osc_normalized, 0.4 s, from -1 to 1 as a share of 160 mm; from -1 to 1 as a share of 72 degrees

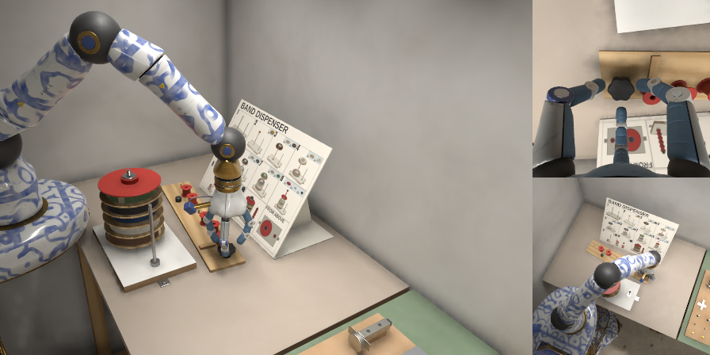R 479 -269 49, -1 0 -100, 58 81 0, 51, tips 0 -34 146, 29 16 146, -28 17 146. Base. Camera 64 -1043 676, 49 74 -46, 84 -54 4

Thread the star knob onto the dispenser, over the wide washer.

[0.002, -0.002, -0.070, -0.001, -0.003, -0.003, 0.64, 0.000, 0.045, 0.001, -0.038, -0.015, -0.001, 0.036, -0.022, 0.001, 0.000, 0.000, 0.000]
